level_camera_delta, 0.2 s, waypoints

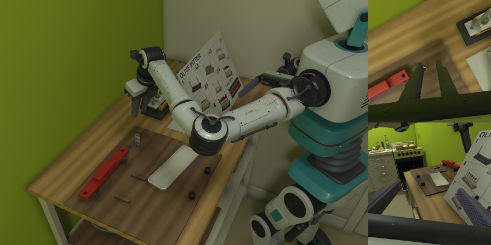R 285 729 1014, -71 16 -68, -65 21 73, 128. L -144 716 916, -23 94 25, 71 -1 70, 29. Base. Camera 885, 1 64 77, 100 -2 0

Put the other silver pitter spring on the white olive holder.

R499500500501499499500 L491557476500493500500 B500500500
